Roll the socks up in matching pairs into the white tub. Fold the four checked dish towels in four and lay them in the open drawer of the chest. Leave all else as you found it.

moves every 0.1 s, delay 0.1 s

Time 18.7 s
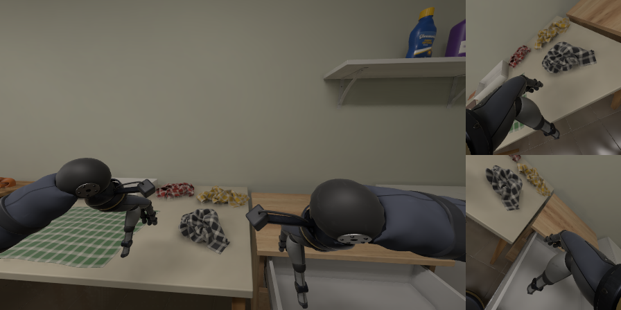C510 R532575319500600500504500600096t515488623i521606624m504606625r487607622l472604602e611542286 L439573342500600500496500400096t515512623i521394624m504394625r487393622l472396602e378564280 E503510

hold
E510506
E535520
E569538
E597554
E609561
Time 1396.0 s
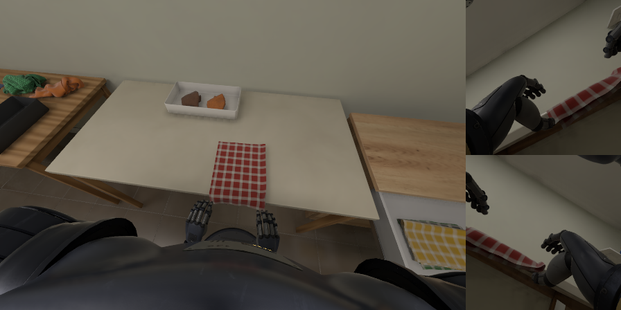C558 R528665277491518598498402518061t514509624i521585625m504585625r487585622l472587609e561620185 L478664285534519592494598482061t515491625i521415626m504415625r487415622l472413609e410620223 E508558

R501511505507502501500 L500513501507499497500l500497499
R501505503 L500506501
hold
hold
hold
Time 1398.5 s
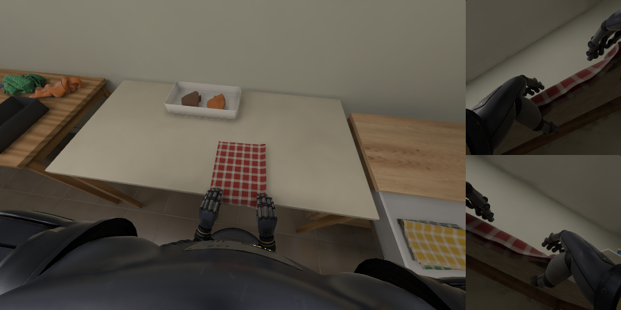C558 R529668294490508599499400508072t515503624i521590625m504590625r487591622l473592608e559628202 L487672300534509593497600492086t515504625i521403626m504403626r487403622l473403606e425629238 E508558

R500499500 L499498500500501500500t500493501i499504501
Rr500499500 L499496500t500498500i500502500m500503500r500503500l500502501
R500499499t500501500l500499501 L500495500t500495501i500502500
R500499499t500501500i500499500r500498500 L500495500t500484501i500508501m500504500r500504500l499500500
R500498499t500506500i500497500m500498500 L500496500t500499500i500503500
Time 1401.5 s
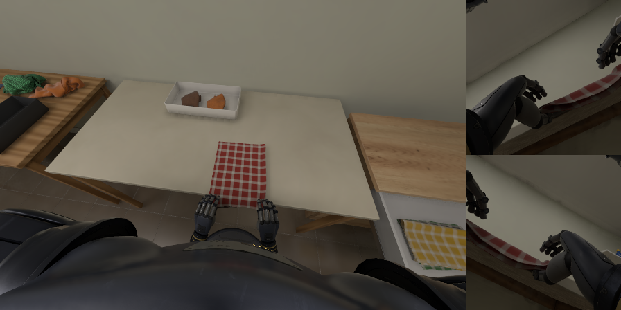C558 R529664289490509599499400508041t515517625i521572625m504573625r488573622l473575609e560626196 L485664293535508593497600492036t516477624i521427625m504424625r487426622l472424609e417626234 E508558

R501499498499500500500i500496500m500495500r500495500l500495500 L499498498t499499501i500504500r500505500l500505500
R501501499i500496500m500496500r500495500l500495500 L499500499t500497500i500504500r500505500l500505500
Ri500496500r500495500l500495500 Li500504500m500504500r500505500l500505500
Ri500496500m500495500r500495500l500495500 Lt500496500i500504500m500504500r500505500l500505500
Ri500496500m500496500r500495500l500495500 Li500504500m500504500r500505500l500505500
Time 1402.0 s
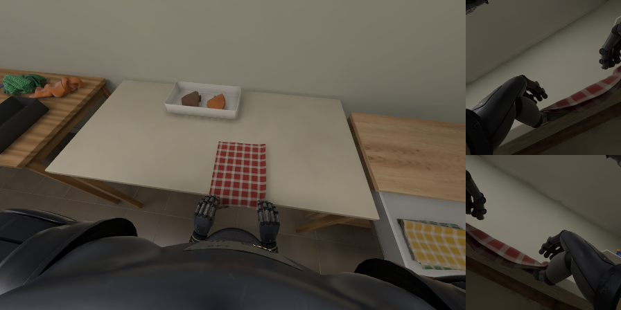C558 R530664289490509599499400509033t515517624i521566625m504565625r488565622l473568609e561625195 L484664293535508593497600492028t515474624i521433625m504431625r487433622l472432609e416626233 E508558

Ri500496500m500496500r500495500l500495500 Lt500497500i500504500m500504500r500505500l500505500
Ri500496500m500495500r500495500l500495500 Lt500496500i500504500m500504500r500505500l500505500
Ri500496500r500495500l500495500 Lt500496500i500504500m500504500r500505500l500505500
Ri500496500m500495500r500495500l500495500 Li500504500m500505500r500505500l500506500
Ri500496500m500495500r500495500l500495500 Lt500496500i500504500m500505500r500505500l500506500
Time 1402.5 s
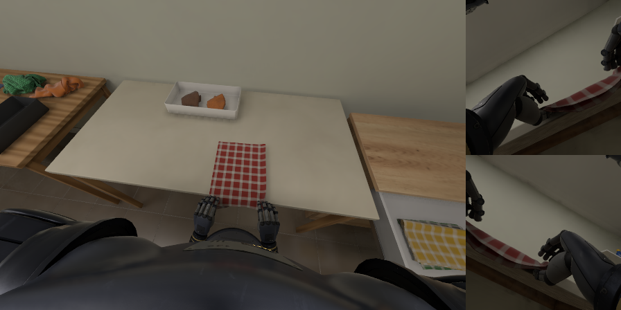C558 R530664289490509599499400509027t515517624i521560625m504558625r488558622l473560609e561625195 L484664293535508593497600492016t515469624i521439625m504437625r487441622l472440609e416626233 E508558

Ri500496500m500495500r500495500l500495500 Lt500496500i500504500m500505500r500505500l500506500
Ri500495500m500495500r500495500l500495500 Lt500496500i500505500m500505500r500506500l500506500
Ri500495500m500495500r500494500l500495500 Lt500496500i500505500m500505500r500506500l501506500
Ri500495500m500495500r500494500l500495500 Lt500496500i500505500m500505500r500506500l501505500
Ri500495500m500495500l500496500 Lt500496500i500505500m500505500
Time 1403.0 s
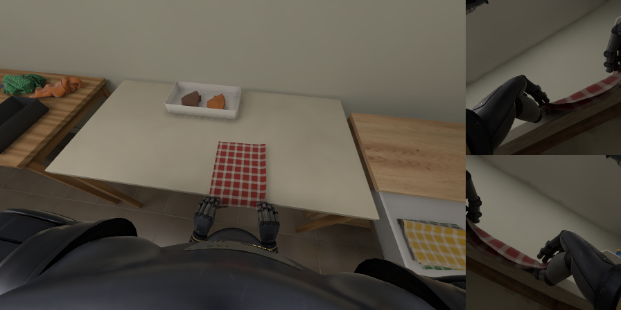C558 R530664289490509599499400509020t515517624i521553625m504551625r488550622l473552609e561625195 L484664293535508593497600492004t515463624i521446625m504445625r487450622l472449610e416626233 E508558

Ri500495499 Lt500495500i500505500m500505500
Rt501514499m500497499 Lt500494500i500506499m500505500
Rt503530493i499489495m501494496 Lt500492499i500506498m500506499
Rt504542485i498482491m501490494 Lt501482494i499511496m500506497
Rt504537484i498481490m501489494 Lt503466485i498519492m501511494
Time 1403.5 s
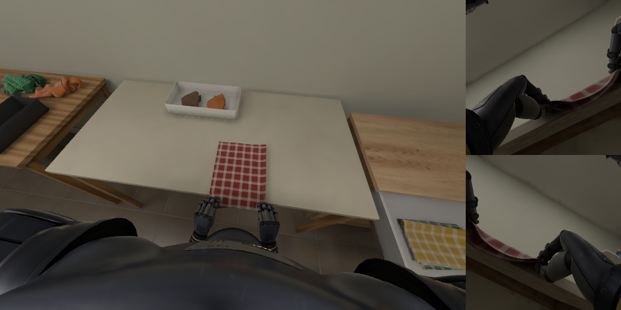C558 R530664289490509599499400509000t516531623i521546624m504546625r488546622l473549609e561625195 L484664293535508593497600492000t516463626i522448626m504449627r487453622l473451609e416626233 E508558

Rt504535484 Lt505456475i497526487m501513492
Rt504535483i497480489
Rt504536482
Rt504537482 Li497526487
R500497500 L500498500499500500500
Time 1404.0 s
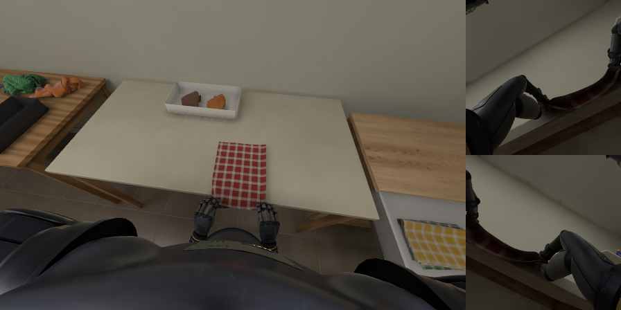C558 R530664289490509599499400509000t516532623i521547624m505547625r487547622l473549609e561625195 L484664293535508593497600492000t516461625i521448626m508450626r487453622l473451609e416626233 E508558

R501494501498500500500 L500494501497500501500
R501491502496500500500t504537482 L500491502496500502500
R501488502496499499500e511493488 L500489503496499502500
R501487502496499499500e515493489 L500487503496498501500
R501487502495499500500e515493490 L501487503496499501500e489493492
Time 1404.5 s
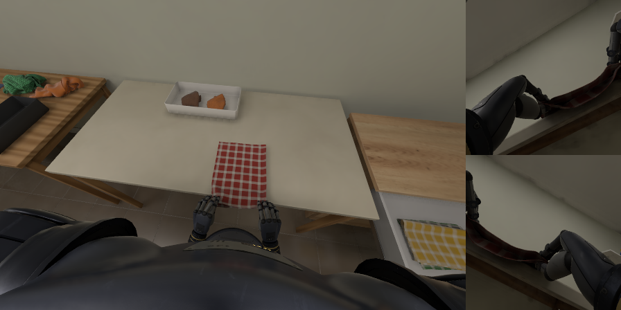C558 R530660290490514598498401514000t516533623i521547624m504547626r487547622l473549609e563623191 L485660294534515593495599486000t516461625i522448626m508449626r487453622l473451609e412623232 E508558

R500488502496499500500 L501488503496499502500
R500490501497499500500 L500490502496499501500
R500494500 L500494501
R501498500499500500500
hold
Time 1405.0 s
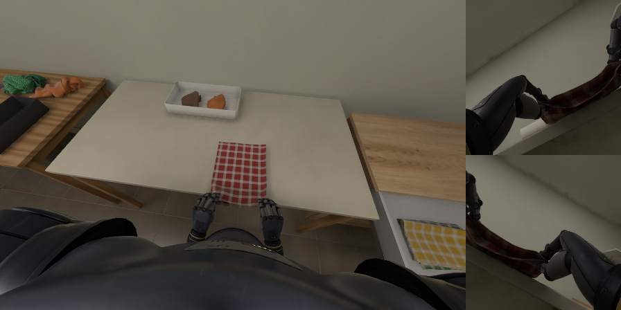C558 R530655290488520597498402520000t516533623i521547624m504547626r487547622l473549609e568620186 L485655295532521592494598480000t516461625i522448626m508449626r487453622l473451609e407621229 E508558

hold
hold
L500500500500500501500
hold
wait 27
R501495504497500500500 L500495505497500501500
